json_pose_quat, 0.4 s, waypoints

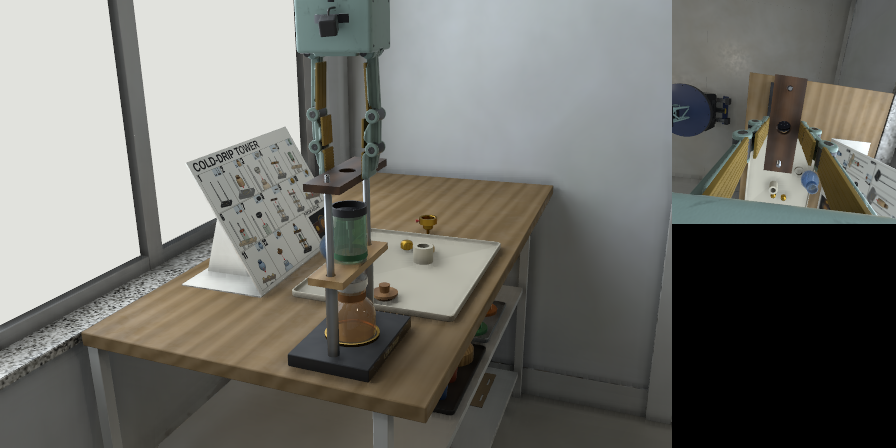R 894 231 319, 0 0 -100, 100 0 0, 57. Camera 482 1164 546, 40 -86 -31, -91 -41 -3
{"arm": {"position": [0.894, 0.231, 0.319], "rotation": [0.001, -0.707, -0.707, 0.000], "gripper": 0.057}}

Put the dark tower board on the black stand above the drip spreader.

{"arm": {"position": [0.893, 0.231, 0.315], "rotation": [0.000, -0.707, -0.707, -0.001], "gripper": 0.072}}
